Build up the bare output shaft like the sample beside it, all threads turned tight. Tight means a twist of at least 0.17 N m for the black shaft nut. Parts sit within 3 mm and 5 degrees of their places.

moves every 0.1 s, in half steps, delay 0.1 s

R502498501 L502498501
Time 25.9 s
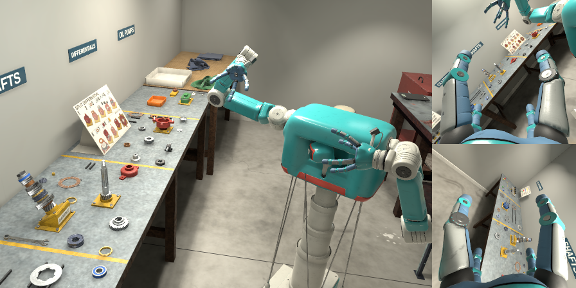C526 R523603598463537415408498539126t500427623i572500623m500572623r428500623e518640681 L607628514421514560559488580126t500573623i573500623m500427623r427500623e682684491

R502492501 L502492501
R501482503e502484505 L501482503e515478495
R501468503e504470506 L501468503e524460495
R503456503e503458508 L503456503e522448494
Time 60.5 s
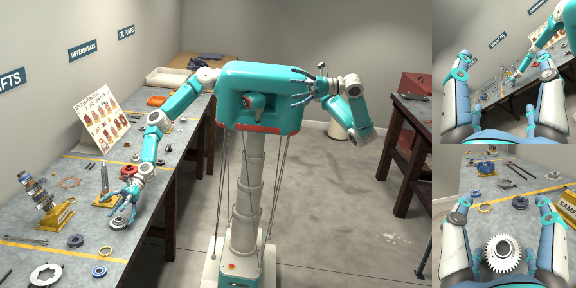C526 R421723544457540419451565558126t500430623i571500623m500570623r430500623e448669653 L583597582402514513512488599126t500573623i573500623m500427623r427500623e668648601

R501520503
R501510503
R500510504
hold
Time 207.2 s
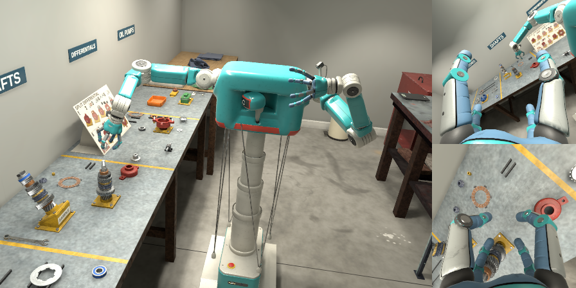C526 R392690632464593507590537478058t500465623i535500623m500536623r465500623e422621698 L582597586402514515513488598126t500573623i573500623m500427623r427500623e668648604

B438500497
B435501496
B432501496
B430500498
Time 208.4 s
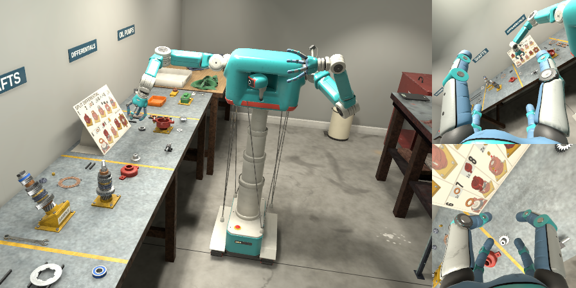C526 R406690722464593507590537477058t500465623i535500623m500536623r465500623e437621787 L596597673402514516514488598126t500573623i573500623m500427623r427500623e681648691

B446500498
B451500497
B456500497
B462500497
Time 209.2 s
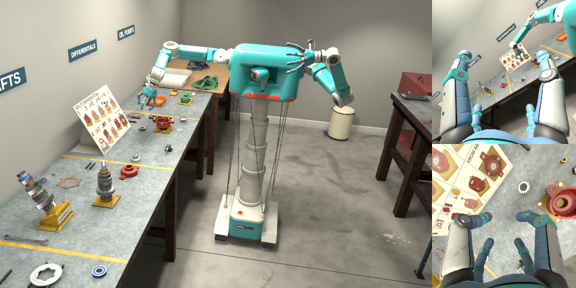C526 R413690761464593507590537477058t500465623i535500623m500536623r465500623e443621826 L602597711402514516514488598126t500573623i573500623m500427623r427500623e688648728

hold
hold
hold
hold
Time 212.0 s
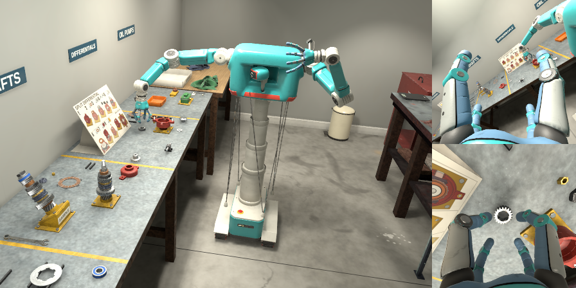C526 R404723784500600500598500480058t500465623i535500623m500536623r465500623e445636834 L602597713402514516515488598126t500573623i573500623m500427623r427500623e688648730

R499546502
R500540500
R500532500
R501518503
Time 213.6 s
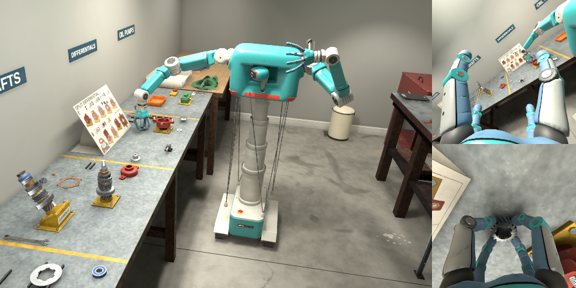C526 R404736784500600500598500480038t500474622i525500622m500526622r474500622e447646830 L602597713402514516515488598126t500573623i573500623m500427623r427500623e688648730

R500492500i459500469r542500468
R500470500m500459469
R503446497
R512432487498498504500t500530481
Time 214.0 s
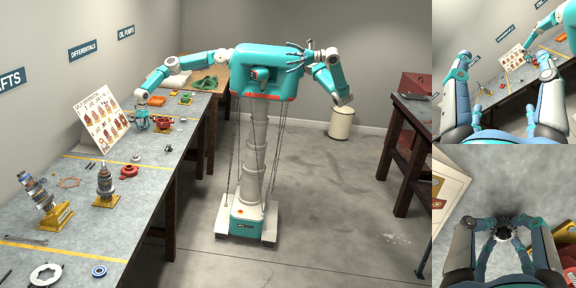C526 R404733784500600500598500480036t500475621i524500621m500525621r475500621e446644831 L602597713402514516515488598126t500573623i573500623m500427623r427500623e688648730

R520428472499494508500
R532424455500490511500
R539422441499490513500
R544420436500490515500
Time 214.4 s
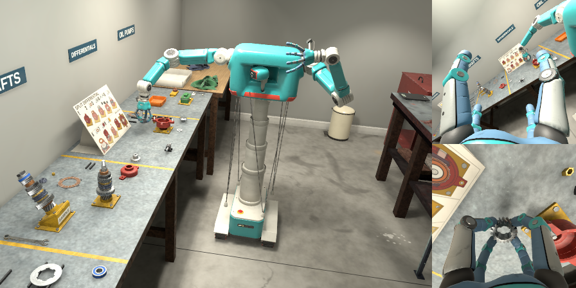C526 R408718778494600500599505484036t500475621i524500621m500525621r475500621e444632833 L602597713402514516515488598126t500573623i573500623m500427623r427500623e688648730

R544422436499488517500
R543422438498488516500
R543422438498488514500
R543422438500488515500
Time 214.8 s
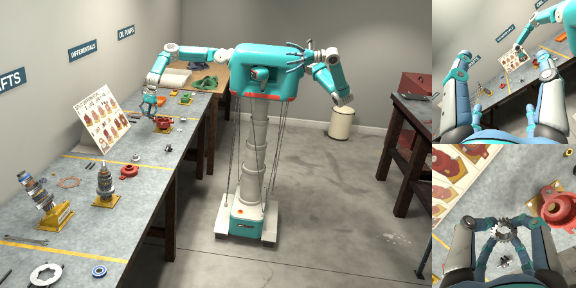C526 R416704765484599498598516492036t500475621i524500621m500525621r475500621e444624830 L602597713402514516515488598126t500573623i573500623m500427623r427500623e688648730

R543422438500488515500
R544422436498488514500
R543424438498490514500
R536434448498490514500
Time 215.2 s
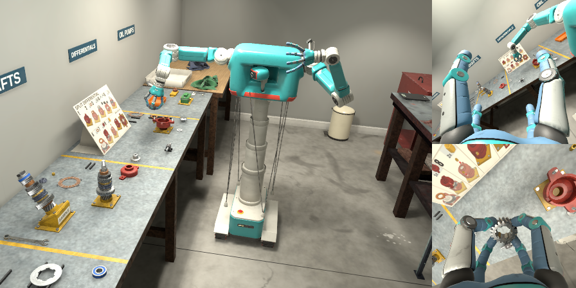C526 R426685749471596495596529502036t500475621i524500621m500525621r475500621e444624823 L602597713402514516515488598126t500573623i573500623m500427623r427500623e688648730

R529448460500492511500
R517470479
hold
R499498502499500502500
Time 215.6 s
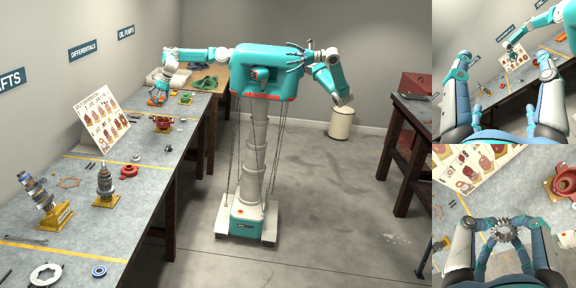C526 R432674740464593493593537507036t500475621i524500621m500525621r475500621e444625815 L602597713402514516515488598126t500573623i573500623m500427623r427500623e688648730

hold
hold
hold
hold
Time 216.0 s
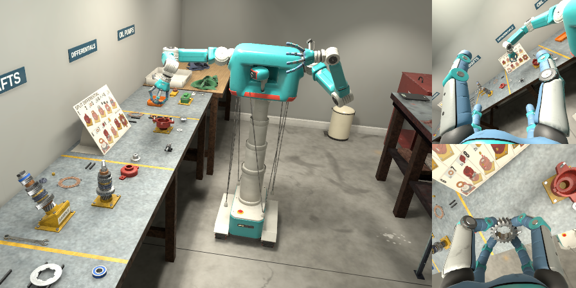C526 R432674739463593493593537506036t500475621i524500621m500525621r475500621e444625815 L602597713402514516515488598126t500573623i573500623m500427623r427500623e688648730

R500496504
hold
R500498504
hold
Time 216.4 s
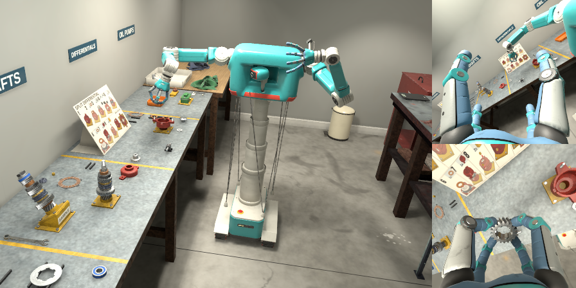C526 R432674740463593493593537506036t500475621i524500621m500525621r475500621e444625815 L602597713402514516515488598126t500573623i573500623m500427623r427500623e688648730

hold
hold
B501500499
B506500500
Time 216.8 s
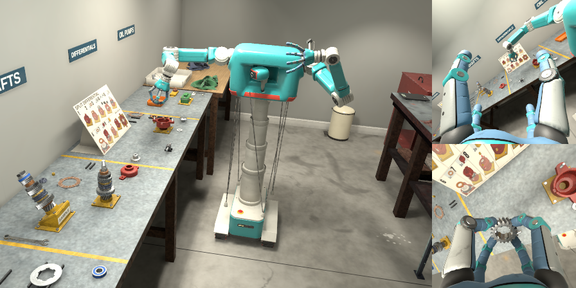C526 R432674740463593493593537506036t500475621i524500621m500525621r475500621e444625816 L602597713402514516515488598126t500573623i573500623m500427623r427500623e688648730

R500496500 B513500500
B520500500
B527500500
B533500500
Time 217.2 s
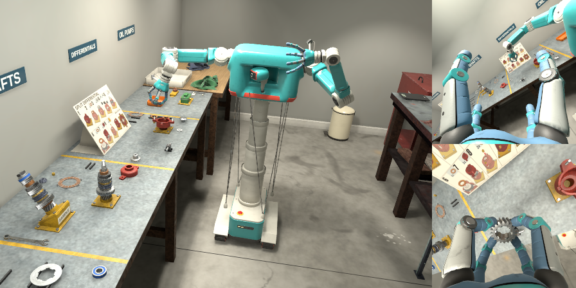C526 R431674735463593493593537506036t500475621i524500621m500525621r475500621e443625810 L601597708402514516515488598126t500573623i573500623m500427623r427500623e687648724

B539500501
B546500501
B551500501
B556500502
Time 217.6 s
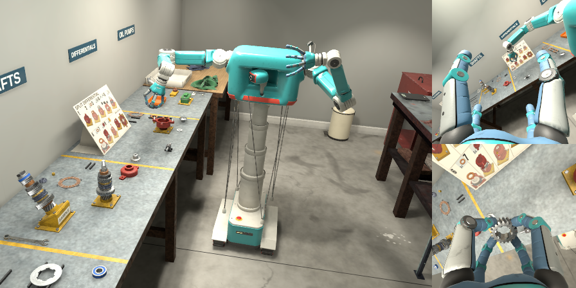C526 R428674719463593493593537506036t500475621i524500621m500525621r475500621e440625794 L598597692402514517515488598126t500573623i573500623m500427623r427500623e684648707

B560500502
B563500502
B566500502
B569500502
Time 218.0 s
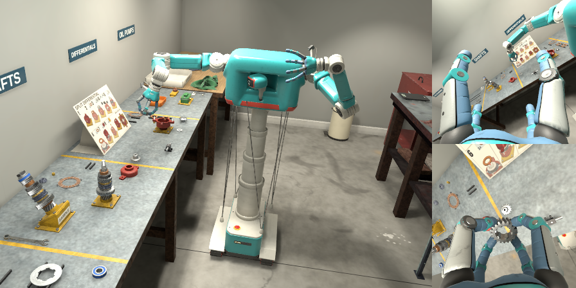C526 R423674693463593493593537506036t500475621i524500621m500525621r475500621e435625768 L593597665402514517515488598126t500573623i573500623m500427623r427500623e679648682

R500498500 B571501502
B572501502
B571501502
B571501501
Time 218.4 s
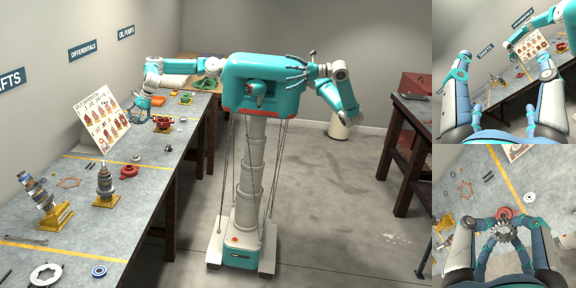C526 R418674661463593493593537506036t500475621i524500621m500525621r475500621e430625737 L587597634402514516515488598126t500573623i573500623m500427623r427500623e673648651

B570501501
B568501501
B565501500
B561501499
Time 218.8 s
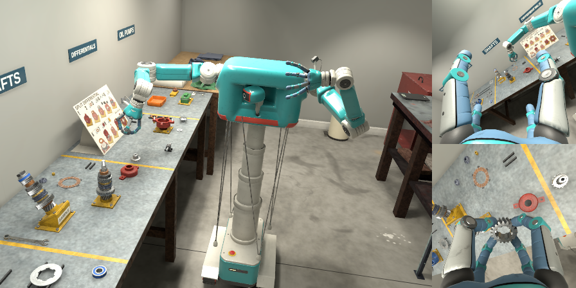C526 R413674634463593493593537507036t500475621i524500621m500525621r475500621e424625706 L583597608402514516515488598126t500573623i573500623m500427623r427500623e668648622

B557501498
B553501498
B548501498
B543501498
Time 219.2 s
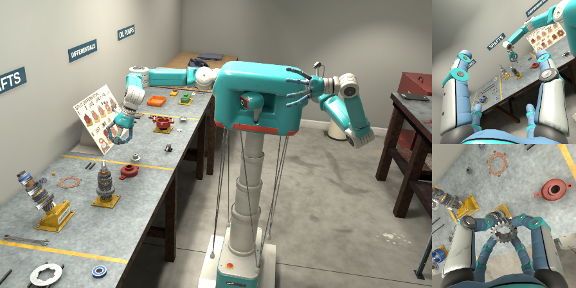C526 R408674605463593493593537507036t500475621i524500621m500525621r475500621e420625681 L578597579402514516514488598126t500573623i573500623m500427623r427500623e664648597

B537501498
B530501497
B523501497
B516501497
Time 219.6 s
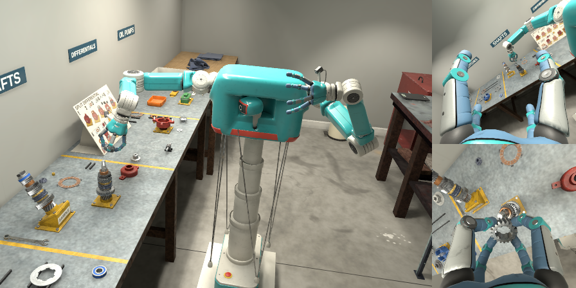C526 R405674588463593493593537507036t500475621i524500621m500525621r475500621e417625665 L575597563402514516514488598126t500573623i573500623m500427623r427500623e661648580

B509501497
hold
hold
hold
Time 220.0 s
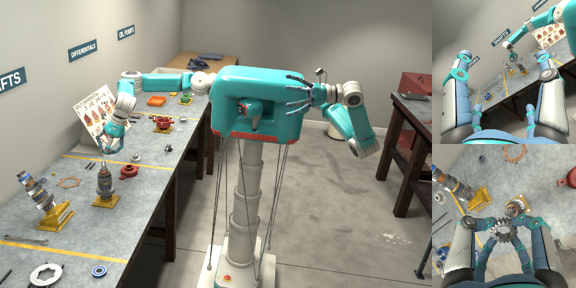C526 R404674585463593493593537507036t500475621i524500621m500525621r475500621e416625661 L574597558402514516515488598126t500573623i573500623m500427623r427500623e660648575

hold
hold
hold
hold
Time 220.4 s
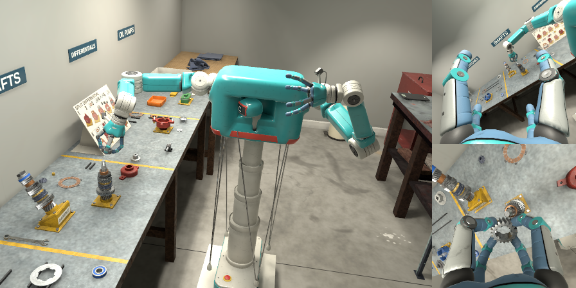C526 R404674585463593493593537507036t500475621i524500621m500525621r475500621e416625661 L574597558402514516515488598126t500573623i573500623m500427623r427500623e660648575

hold
Ri459499470r542499467
hold
R502498501502500496500
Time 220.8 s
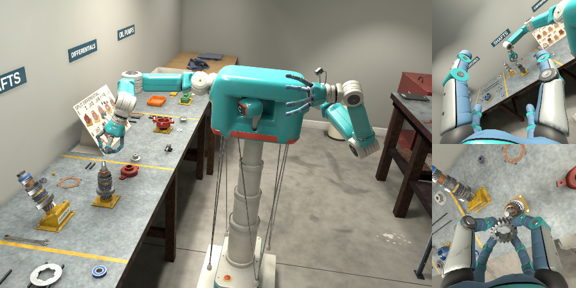C526 R404674585463593493593537507036t500475621i524500621m500525621r475500621e416625661 L574597559402514516515488598126t500573623i573500623m500427623r427500623e660648575

R503502497503498488500
R506506490503498482500
R506508485504498476500
R507510483503496471500
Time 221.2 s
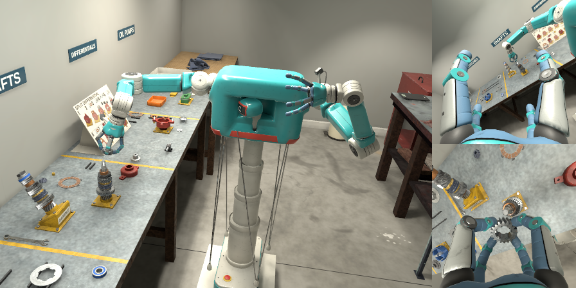C526 R405675584471595495595530508036t500475621i524500621m500525621r475500621e416626659 L574597559402514516515488598126t500573623i573500623m500427623r427500623e660648575

R508512486506496470500
R507510488505498472500
R506508490505498476500
R506504492502498484500
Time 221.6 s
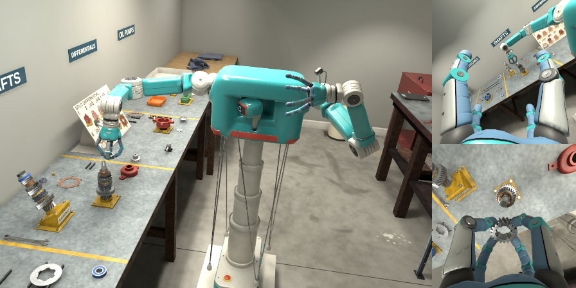C526 R407678581490599498599510511036t500475621i524500621m500525621r475500621e417630654 L574597559402514516515488598126t500573623i573500623m500427623r427500623e660648575

R503500497
R499498502501500498500
hold
hold
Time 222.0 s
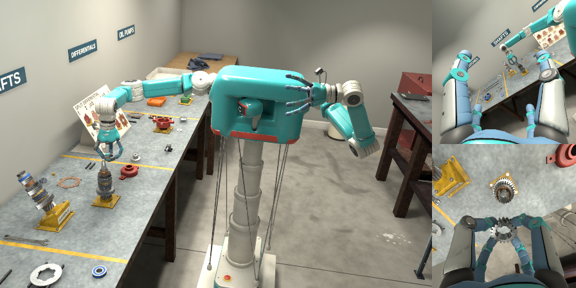C526 R408680579500600500599500511036t500475621i524500621m500525621r475500621e418632651 L574597559402514516515488598126t500573623i573500623m500427623r427500623e660648575

hold
hold
R502496501
hold
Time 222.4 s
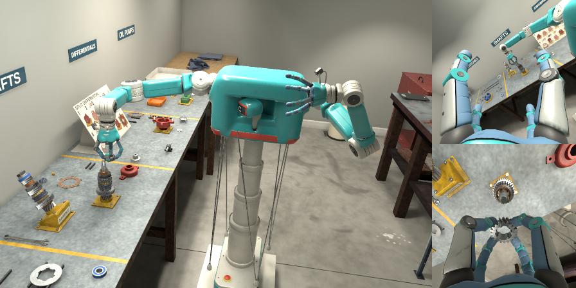C526 R408680579500600500599500511036t500475621i524500621m500525621r475500621e418632651 L574597559402514516515488598126t500573623i573500623m500427623r427500623e660648575

hold
hold
R483502515500490500500
R464510529500482500500
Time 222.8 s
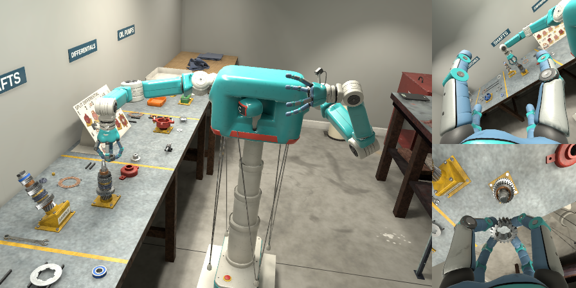C526 R408680579500600500599500511036t500475621i524500621m500525621r475500621e418632651 L574597559402514516515488598126t500573623i573500623m500427623r427500623e660648575

R458514535497480501500
R464516531497480501500
R479520520500488500500
R493524508500496500500
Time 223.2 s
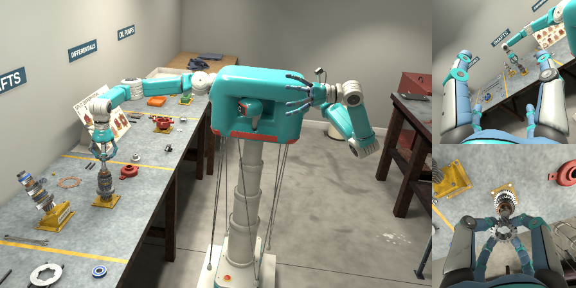C526 R400683585500600499597500526036t500475621i524500621m500525621r475500621e417631656 L574597559402514516515488598126t500573623i573500623m500427623r427500623e660648575

R497526501
R499526502
R501524503
R501522503
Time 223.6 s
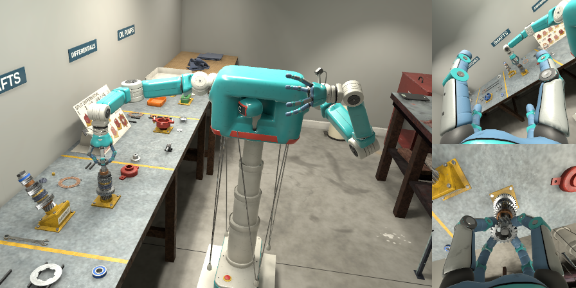C526 R399689586500600500596500528036t500475621i524500621m500525621r475500621e417634656 L574597558402514516515488598126t500573623i573500623m500427623r427500623e660648575

R500520500
R500518500
R502516501
R500516500
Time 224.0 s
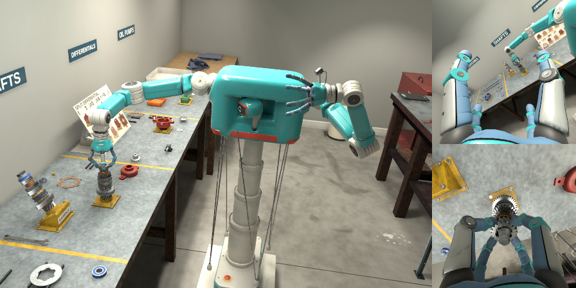C526 R399694586500600500596500528036t500475621i525500621m500525621r475500621e418636656 L574597559402514516515488598126t500573623i573500623m500427623r427500623e660648575

hold
hold
hold
hold
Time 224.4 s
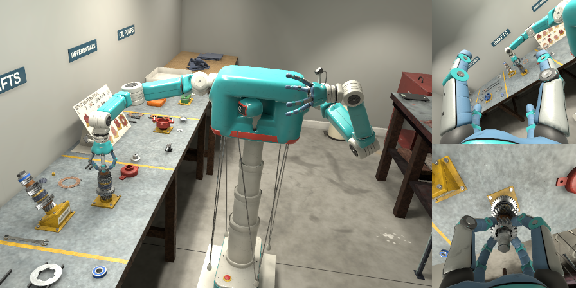C526 R399697586500600500596500528036t500475621i525500621m500525621r475500621e418637656 L574597559402514516515488598126t500573623i573500623m500427623r427500623e660648575

hold
hold
Rt500526485i463499476m500463475r538499473
Rt500512495i482499493m500482493r519499492
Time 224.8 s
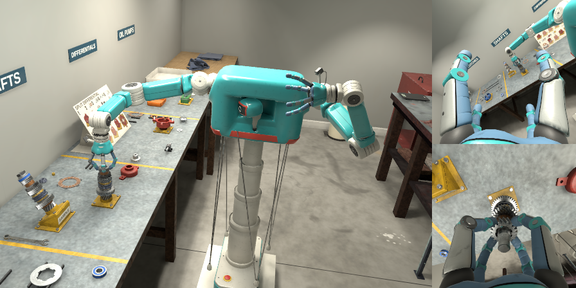C526 R399697586500600500596500528036t500475621i525500621m500525621r475500621e418637656 L574597559402514516515488598126t500573623i573500623m500427623r427500623e660648575

Rt500499500i500500501m500500501r500500501
Rt500498500i501500500m500501500r498500500
Rt500497500i502500500m500502500r498500500
Rt500497500i503500499m500503499r497500499
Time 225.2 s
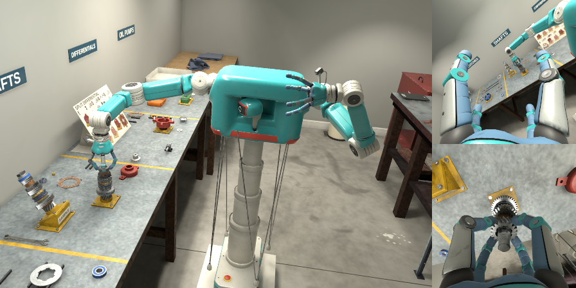C526 R399697586500600500596500528041t500473621i527500622m500527622r473500622e418637656 L574597559402514516515488598126t500573623i573500623m500427623r427500623e660648575

Rt500494501i507500500m500507500r493500500
Ri508500501m500508501r493500501
Rt500495501i506500501m500506501
Rt500497501
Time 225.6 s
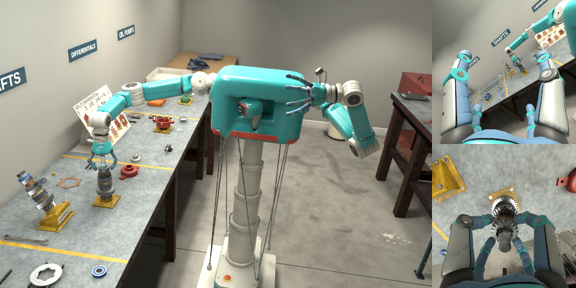C526 R399697586500600499596500528051t500468622i532500622m500532622r468500622e418637656 L574597559402514516515488598126t500573623i573500623m500427623r427500623e660648575

hold
hold
Rr499500500
R501496503
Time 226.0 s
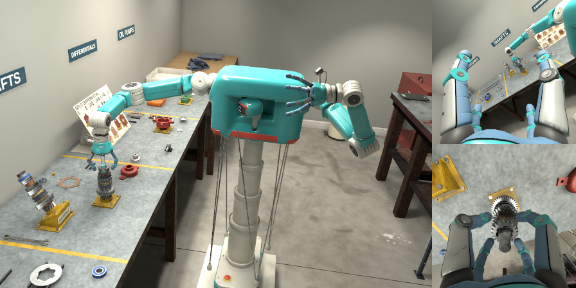C526 R399697586500600499596500528057t500465623i535500623m500535623r465500623e418637656 L574597559402514516515488598126t500573623i573500623m500427623r427500623e660648575

R499494502
R499494502
hold
hold
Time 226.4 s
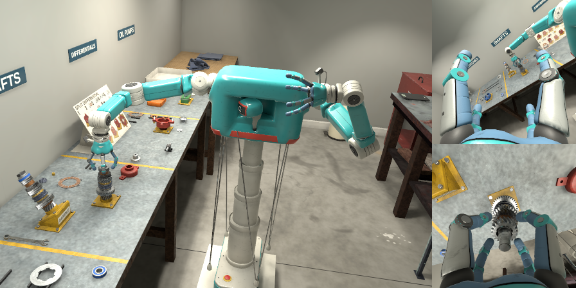C526 R399696586500600500596500528057t500465623i535500623m500535623r465500623e418637656 L574597559402514516515488598126t500573623i573500623m500427623r427500623e660648575

R501468503t500498500i502500500m500502500r498500500
R502440501
R509424499499498502500
R520428498498494506500
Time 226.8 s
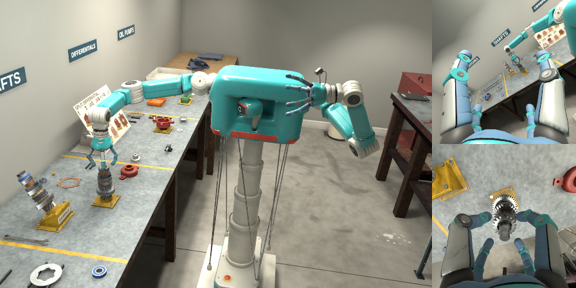C526 R399690586500600499596500527059t500464623i536500623m500536623r464500623e417634656 L574597559402514516515488598126t500573623i573500623m500427623r427500623e660648575

R539458490495486511500
R555492486495478517500
R563510483494476521500
R564514481494476521500
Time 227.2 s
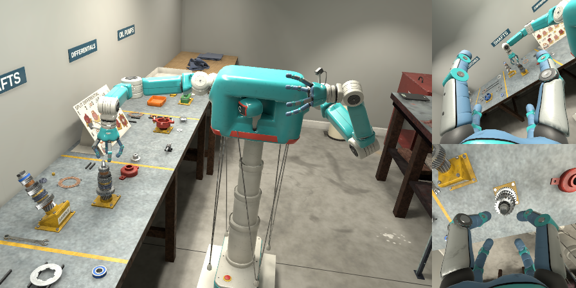C526 R406681584492600496592509537061t500463623i537500623m500537623r463500623e417630658 L574597559402514516515488598126t500573623i573500623m500427623r427500623e660648575

R565520483494476519500
R566528482493474517500
R564540481496472516500
R561548482497470514500
